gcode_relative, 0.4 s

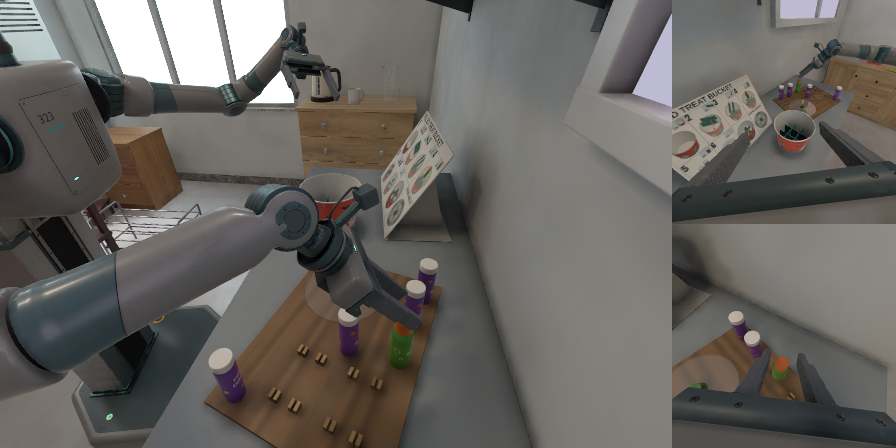R 798 -417 164, 65 6 -76, 10 -99 1, 48. L 691 269 353, 27 -81 -52, -89 -41 18, 128. Base. Camera 676 -727 544, 5 82 -57, 100 -8 -3

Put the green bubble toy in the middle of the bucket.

T1 G91 G1 X0.2 Y0.4 Z-27.4
